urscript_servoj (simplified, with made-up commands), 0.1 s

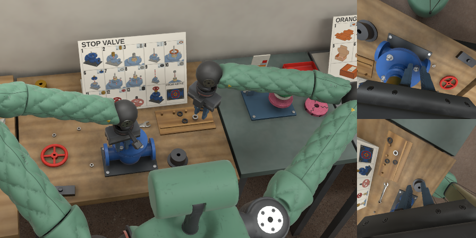R joints 111 60 -101 130 -77 89 125, 578 -239 991, 0 0 -100, -83 -56 0, 23. L joints 127 32 -124 133 -78 62 96, 543 59 928, 7 1 -100, -11 99 0, 20. Torso joints 551. Base. Camera -459 309 2437, 56 -25 -79, -29 -95 10
right: servoj([1.9422, 1.0398, -1.7628, 2.2660, -1.3504, 1.5506, 2.1839])
right: rq_move(202)
left: servoj([2.2120, 0.5547, -2.1577, 2.3158, -1.3677, 1.0770, 1.6763])
left: rq_move(208)
set_torso([0.551])
set_base([0.000, 0.000, 0.0000])

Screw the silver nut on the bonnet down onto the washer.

right: servoj([1.9424, 1.0388, -1.7627, 2.2658, -1.3503, 1.5506, 2.1847])
left: servoj([2.2131, 0.5542, -2.1591, 2.3164, -1.3662, 1.0786, 1.7018])
set_base([0.000, 0.000, -0.0003])
